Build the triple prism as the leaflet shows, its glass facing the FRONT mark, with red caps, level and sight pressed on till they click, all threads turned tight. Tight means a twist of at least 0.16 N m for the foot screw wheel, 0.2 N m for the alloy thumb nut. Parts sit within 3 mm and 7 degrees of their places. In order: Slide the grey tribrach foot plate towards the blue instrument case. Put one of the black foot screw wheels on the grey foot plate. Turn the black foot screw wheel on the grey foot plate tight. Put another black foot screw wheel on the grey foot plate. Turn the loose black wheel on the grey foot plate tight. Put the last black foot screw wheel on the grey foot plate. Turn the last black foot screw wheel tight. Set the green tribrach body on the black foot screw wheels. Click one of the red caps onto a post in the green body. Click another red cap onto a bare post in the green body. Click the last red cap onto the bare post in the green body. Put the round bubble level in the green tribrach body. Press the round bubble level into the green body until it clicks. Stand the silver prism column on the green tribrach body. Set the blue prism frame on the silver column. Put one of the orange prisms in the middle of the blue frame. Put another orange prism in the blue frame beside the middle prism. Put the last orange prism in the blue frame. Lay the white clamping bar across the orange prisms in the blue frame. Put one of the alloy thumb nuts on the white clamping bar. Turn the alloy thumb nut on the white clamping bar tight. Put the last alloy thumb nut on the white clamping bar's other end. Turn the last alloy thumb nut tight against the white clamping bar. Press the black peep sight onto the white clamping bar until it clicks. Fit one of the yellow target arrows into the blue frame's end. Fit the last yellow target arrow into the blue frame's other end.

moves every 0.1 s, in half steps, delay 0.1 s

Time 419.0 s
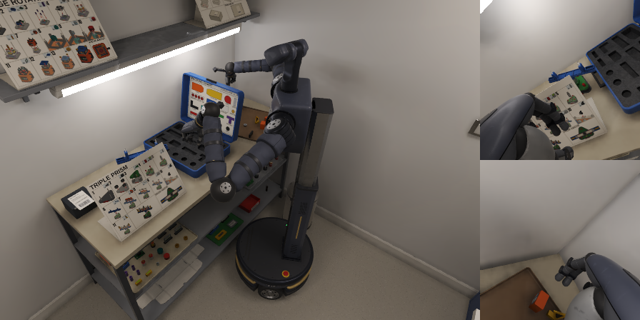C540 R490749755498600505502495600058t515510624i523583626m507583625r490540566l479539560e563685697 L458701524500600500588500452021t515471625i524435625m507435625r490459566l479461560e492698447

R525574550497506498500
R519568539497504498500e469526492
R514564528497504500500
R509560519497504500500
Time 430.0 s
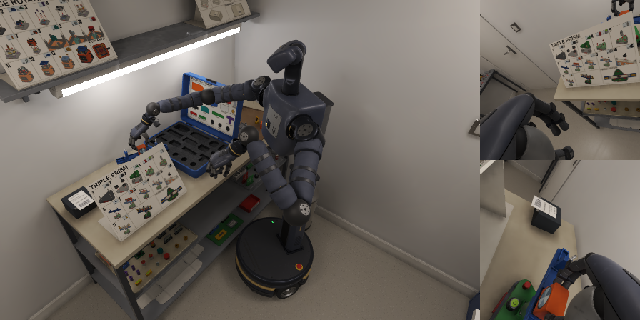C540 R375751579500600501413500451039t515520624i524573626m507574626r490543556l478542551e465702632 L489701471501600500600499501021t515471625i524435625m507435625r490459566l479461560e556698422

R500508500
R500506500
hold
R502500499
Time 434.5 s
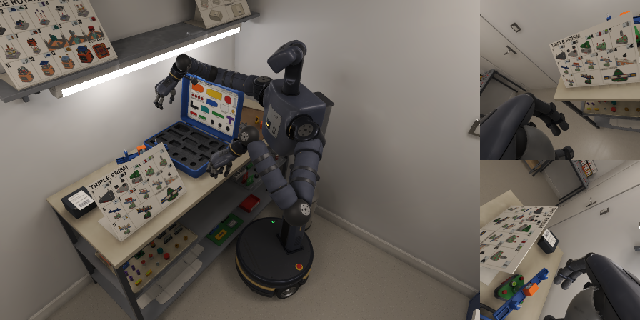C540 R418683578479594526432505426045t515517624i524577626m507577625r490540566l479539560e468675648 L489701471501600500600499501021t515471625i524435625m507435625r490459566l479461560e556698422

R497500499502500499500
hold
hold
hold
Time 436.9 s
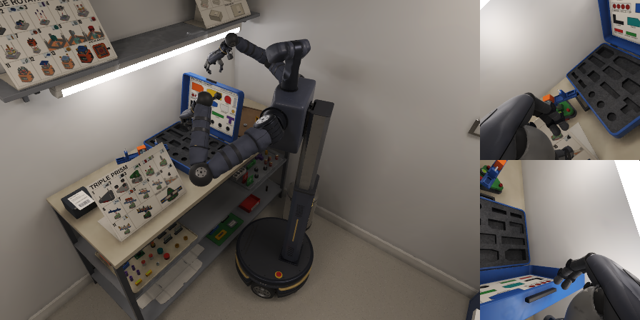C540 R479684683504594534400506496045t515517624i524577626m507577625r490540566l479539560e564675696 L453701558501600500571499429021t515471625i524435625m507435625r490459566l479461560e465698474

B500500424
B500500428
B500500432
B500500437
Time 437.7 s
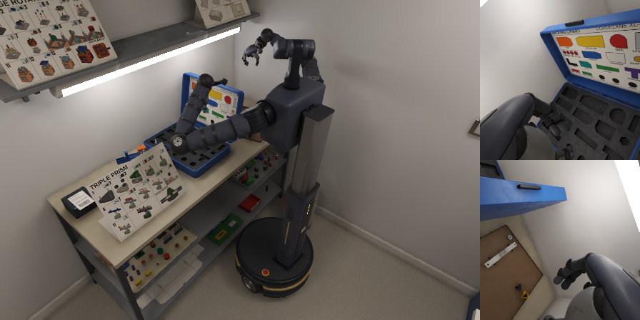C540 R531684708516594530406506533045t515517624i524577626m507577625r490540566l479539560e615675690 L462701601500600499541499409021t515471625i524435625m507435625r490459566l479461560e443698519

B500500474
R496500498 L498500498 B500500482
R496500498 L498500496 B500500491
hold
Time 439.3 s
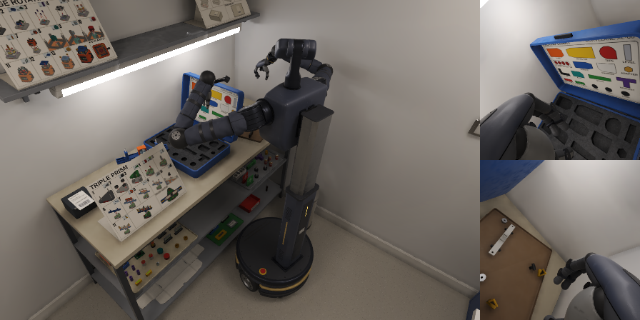C540 R546713713511599511419502558045t515517624i524577626m507577625r490540566l479539560e637686682 L464701607500600500535499406021t515471625i524435625m507435625r490459566l479461560e441698526

R521572506494516506500
R521570506496514504500
R523570506496516504500
R525572506496516504500e523504486
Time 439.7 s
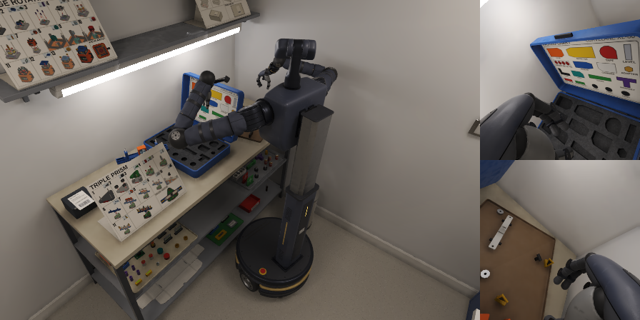C540 R550726714508599507425502566045t515517624i524577626m507577625r490540566l479539560e642688679 L464701607500600500535499406021t515471625i524435625m507435625r490459566l479461560e441698526

R527576506496516504500e523502486
R527578508496516502500
R527582506498516502500
R527586506498516504500
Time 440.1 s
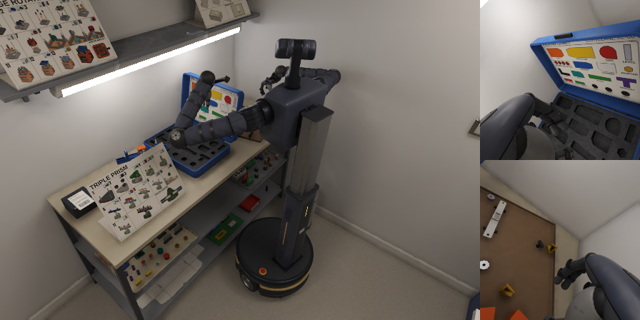C540 R556745716506600503435502576045t515517624i524577626m507577625r490540566l479539560e647690676 L464701607500600500535499406021t515471625i524435625m507435625r490459566l479461560e441698526

R524586504498516504500
R520582504498514504500
R516586503498514504500
R512590501498514504500
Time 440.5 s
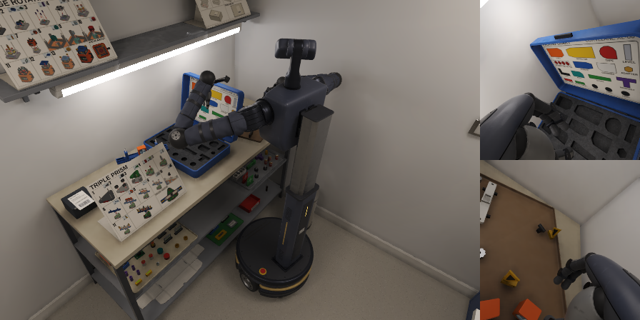C540 R560764717503600500443502582045t515517624i524577626m507577625r490540566l479539560e648695674 L464701607500600500535499406021t515471625i524435625m507435625r490459566l479461560e441698526

R506576500500510506500
R504552500500506506500
R502526500
R502508500500502500500
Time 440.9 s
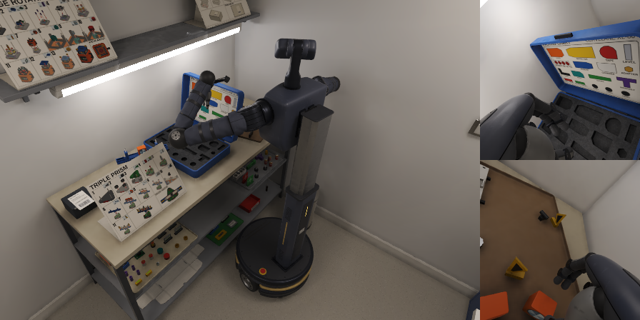C540 R561776717500600500448500585045t515517624i524577626m507577625r490540566l479539560e647700673 L464701607500600499535499406021t515471625i524435625m507435625r490459566l479461560e441698526

hold
hold
R498518500502502500500
R500538500502504500500i500499500
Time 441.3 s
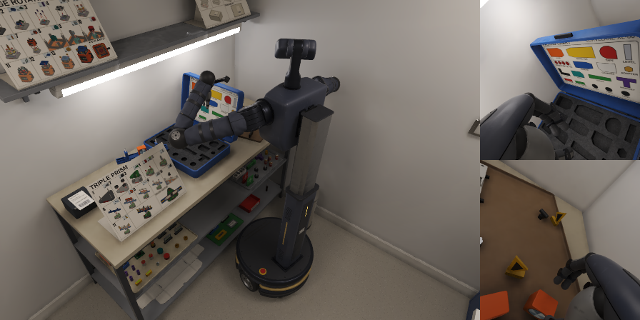C540 R561777717500600500449500586045t515517624i524577626m507577625r490540566l479539560e647701673 L464701607500600500535499406021t515471625i524435625m507435625r490459566l479461560e441698526

R500548498500504500500t500506500i500496500m499497500r500500499l500500499
R500542500t500503500r499500500l500500499e488516501
R500526500t500511500i500489500m500489500r499500500l501500500
Rt500510500i500494500m500489500r500500501l500500501
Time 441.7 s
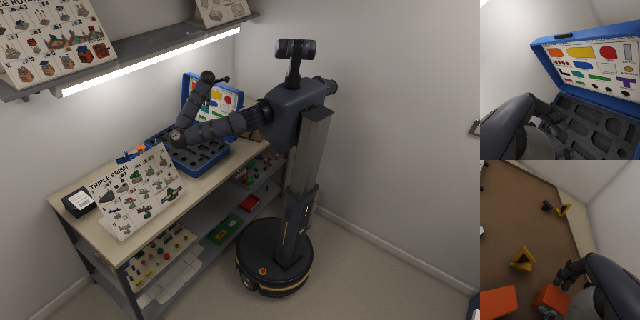C540 R561786717500600500450500587038t515520624i524573626m506574625r490540566l479539559e645705673 L464701607500600499535499406021t515471625i524435625m507435625r490459566l479461560e441698526

Ri500494500m500495500
R500500498t500500499
Rt501515495i499489497m500492496r500500498l500500498
Rt503529489i498482494m499484493r500500497l501500497
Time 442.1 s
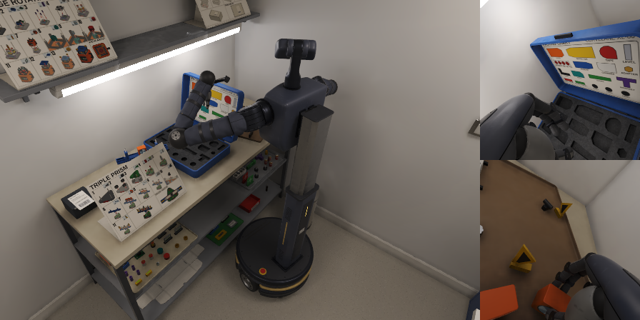C540 R561786717500600500450500587028t515525624i524568626m506568626r490540567l478539560e644705673 L464701607500600500535499406021t515471625i524435625m507435625r490459566l479461560e441698526

Rt504537485i497480493m499482492
R500496500t505537484r500500497l501501497
R500482500t505537484i497480493m499482493r500500497
R498464500t505535485i498480493m500483493l501500498
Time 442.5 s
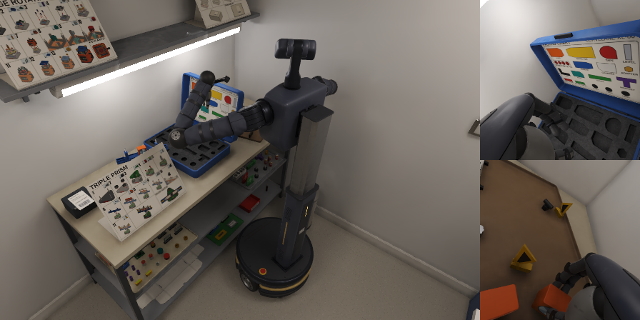C540 R561785717500600500450500587024t515527624i523566625m506566625r490540562l479540556e645704673 L464701607500600499535499406021t515471625i524435625m507435625r490459566l479461560e441698526

R492440499502498496500t504533487i498481494m500484494r500500497l500500498
R482418495504496494500t503529489i498483494m500486494l500500498
R465400491504494496500t503526491i498485495m499488495r500500497l500500498
R453392485504492498500t502523493i498487496m499489496r500501497l500501498
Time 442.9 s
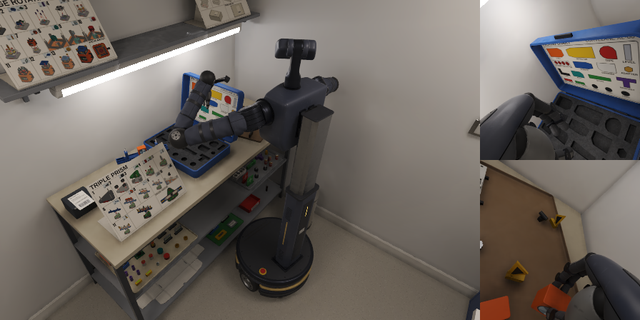C540 R557769716503600502448499585024t515527624i524566626m506566625r490540559l479540553e645699675 L464701607500600499535499406021t515471625i524435625m507435625r490459566l479461560e441698526

R443390482504490500500t502520494i498488497m499490497l500501498
R436390481506488502500t502519495i498489497m499491497e468484522
R432392477506486502500t502518495i499490497m500492497r500501499l500501499
R428396475504486500500
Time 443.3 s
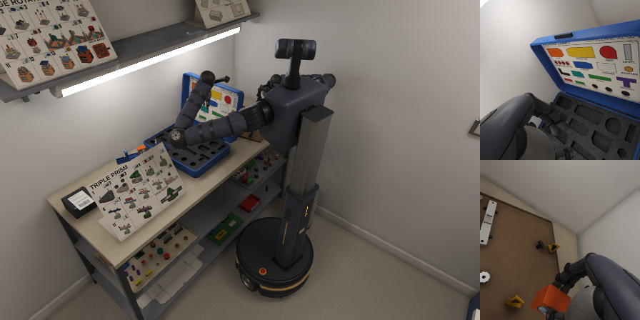C540 R544745712502600507441496581025t515526624i524566626m506566625r490541557l478541551e639696679 L464701607500600499535499406021t515471625i524435625m507435625r490459566l479461560e441699526

R430400477504488500500t502520494r499501499
R434402479506488502500t503522493i498489496m499491496r499501499
R436402477508486501500t503524492i498488496m499489496
R436400477510486499500t503525492i498487496r500501499e428476523
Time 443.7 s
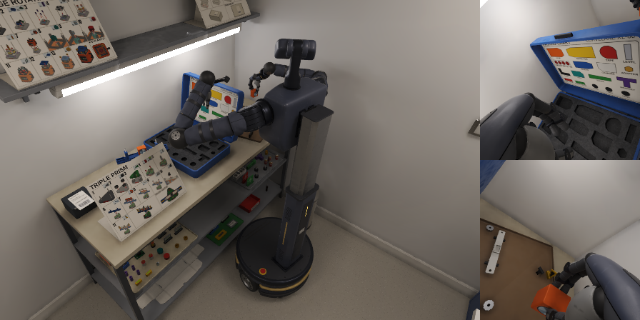C540 R531727708501599511435493575025t515526624i524566625m506566625r490542556l478542551e629695683 L464701607500600499535499406021t515471625i524435625m507435625r490459566l479461560e441698527

R434396477510486499500t503528490i498486495m500488495e421468522
R432392475512486501500i498485495e423460520
R434392473514486501500
R436394473514486499500
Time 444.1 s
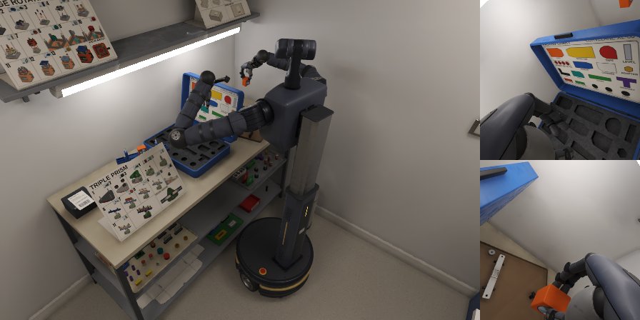C540 R517704703499598519427487567024t515527624i524566625m507566625r490543556l478542551e613689688 L464701607500600499535499406021t515471625i524435625m507435625r490459566l479461560e441698526

R438396473514486499500
R444404472516486499500t503526491i498486496
R458426477512490499500t503525492i498487496m499489496
R475450484508494499500t502524492
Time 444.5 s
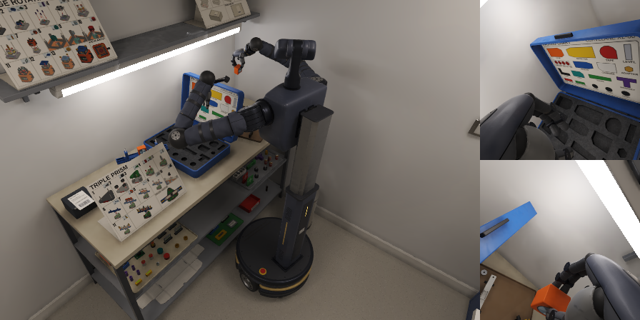C540 R504682697498595530420481557024t515527624i524566625m507566625r490543556l478542551e593677689 L464701607500600500535499406021t515471625i524435625m507435625r490459566l479461560e441699527

R489474493t502523492i498487496m499490496
R498492500502498502500t502523493
Ri499488496
hold
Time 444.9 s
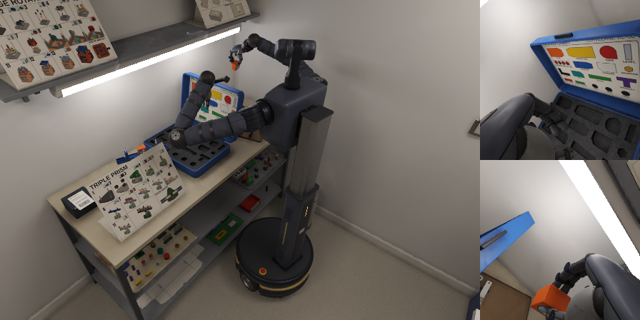C540 R502679697497595532419479555025t515526624i524566625m506566625r490543556l478542551e591675688 L464701607500600500535499406021t515471625i524435625m507435625r490459566l479461560e441699527

hold
hold
B500500502
B500500508
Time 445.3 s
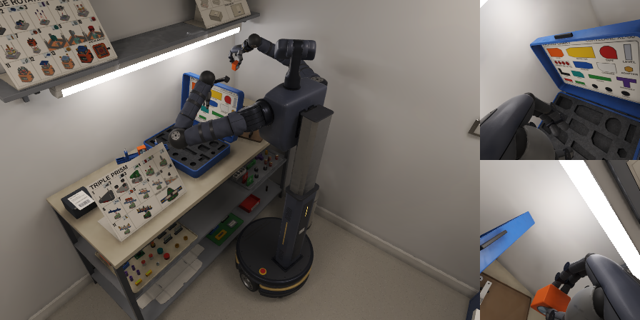C540 R502679696497595532419479555025t515526624i524565625m506566625r490543556l478542551e591675688 L464701607500600500535499406021t515471625i524435625m507435625r490459566l479461560e441699527

B500500518
Rt502524492 B500500528
R496498494 L498500496 B500500537
R496498494 B500500545
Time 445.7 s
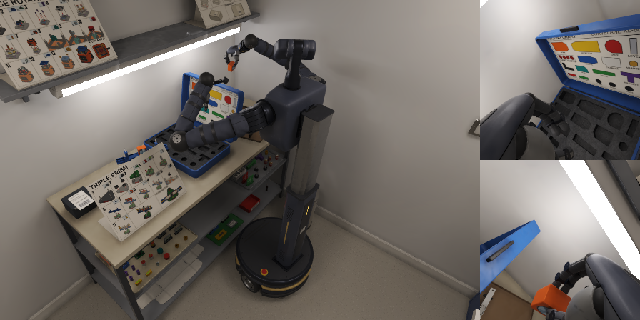C540 R492679691495595531415479549025t515526624i524566625m506566625r490543556l478542551e581675689 L461701599500600499542499409021t515471625i524435625m507435625r490459566l479461560e443699517

Rt503526491i498487496m500489495 L498500496 B500500553
B500500560
R500498498 B500500567
B500500572
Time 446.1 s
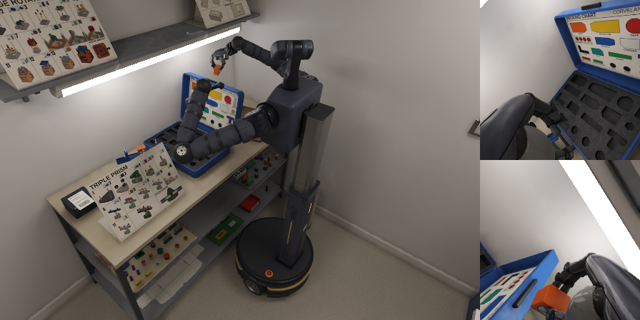C540 R469679674489595530408479533024t515527624i524566625m507566625r490543556l478542551e558675689 L455701578500600500557499418021t515471625i524435625m507435625r490459566l479461560e452699494

L501500496 B500500576
B500500579
R501498498 B500500581
B500500583
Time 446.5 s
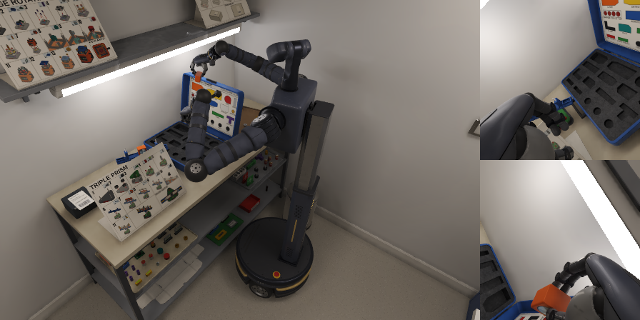C540 R447679651484595527403479514024t515527624i524566625m507566625r490543556l478542551e535675684 L453701553501600500573499432021t515471625i524435625m507435625r490459566l479461560e465699474

B500500583
B500500581
B500500579
B500500576
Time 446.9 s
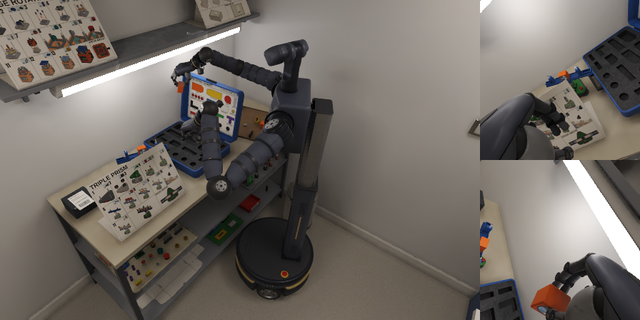C540 R427679613477595522403479487024t515527624i524566625m507566625r490543556l478542551e499675667 L458701521501600500589499454021t515471625i524435625m507435625r490459566l479461560e495699445

B500500571
B500500565
B500500559
B500500552
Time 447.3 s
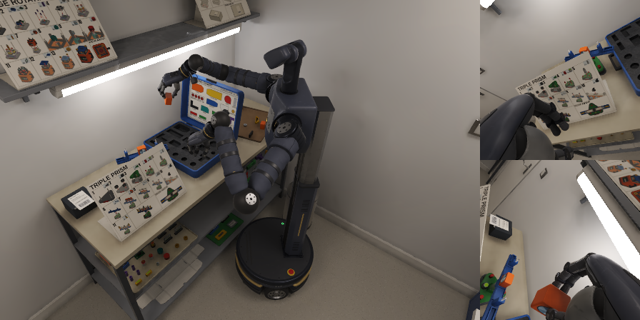C540 R419679583473595517407479468024t515527624i524566625m507566625r490543556l478542551e479675650 L468701499501600500596499472021t515471625i524435625m507435625r490459566l479461560e519699432

L500498503 B500500543
R503500503 B500500535
R501500504 L500500503 B500500526
L500500503 B500500517
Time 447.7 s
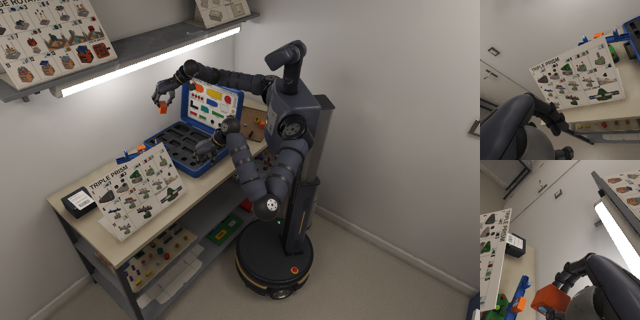C540 R417679567471595514411479459024t515527624i524566625m507566625r490543556l478542551e471675641 L474701488501600500598500482021t515471625i524435625m507435625r490459566l479461560e530699428

R501498504 L499500503
R501498504
hold
hold
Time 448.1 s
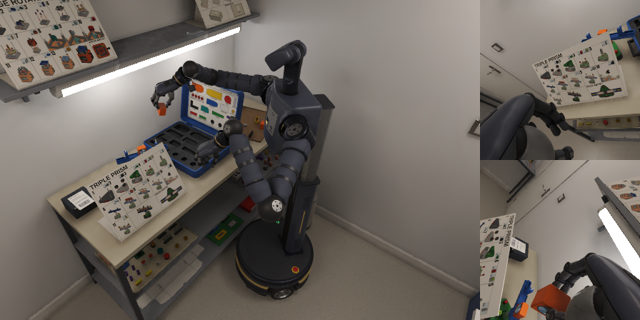C540 R417679564471595513412479457024t515527624i524566625m507566625r490543556l478542551e468675638 L476701487501600500599499484021t515471625i524435625m507435625r490459566l479461560e534699426

hold
hold
R487514502496504501500
R471532507488508501500
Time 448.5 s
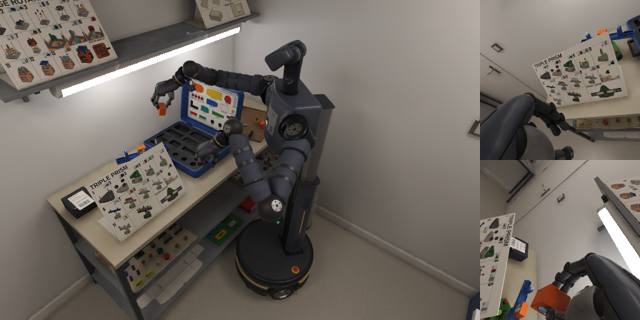C540 R417679564471595513412479458024t515527624i524566625m507566625r490543556l478542551e468675638 L476701487501600500599499484021t515471625i524435625m507435625r490459566l479461560e534699426

R453552513484514501500
R441564516482520502500
R444568517483522504500
R452560515488522503500
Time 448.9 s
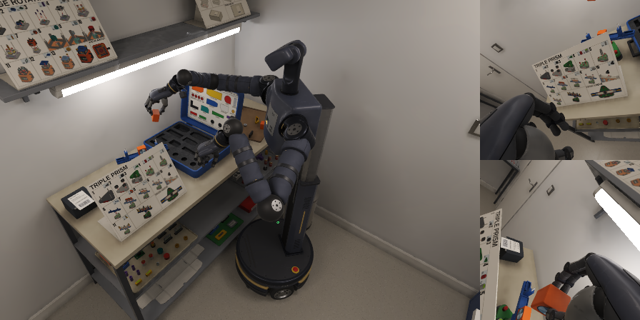C540 R406691567471596505408474471024t515527624i524566625m507566625r490543556l478542551e469683640 L476701487501600500599499484021t515471625i524435625m507435625r490459566l479461560e534699426

R461550514492520503500
R466542514493518504500
R470540516495518503500
R470540516496520501500
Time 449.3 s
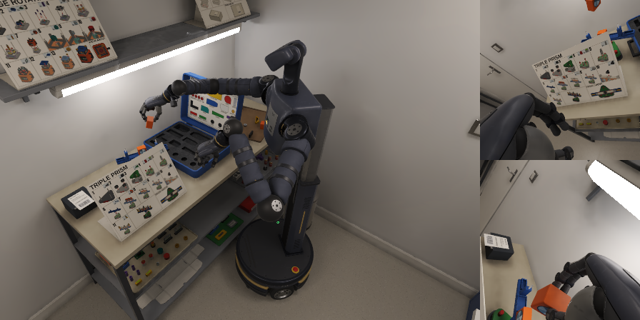C540 R397701570470595504405470486024t515527624i524566625m507566625r490543556l478542551e470690639 L476701487501600500599499484021t515471625i524435625m507435625r490459566l479461560e534699426

R465544519496524501500e500512493
R458548524497526502500
R456546528497528502500
R459544528497528502500
